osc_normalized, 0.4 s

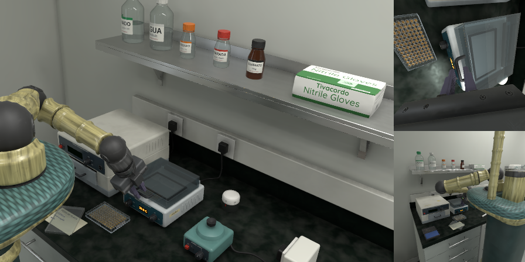R 451 0 1023, 45 -1 -89, 89 1 45, 19. Camera -289 -762 1796, 71 53 -46, 62 -78 6

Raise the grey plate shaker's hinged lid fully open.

[0.002, -0.012, -0.040, 0.000, -0.001, -0.002, 0.65]
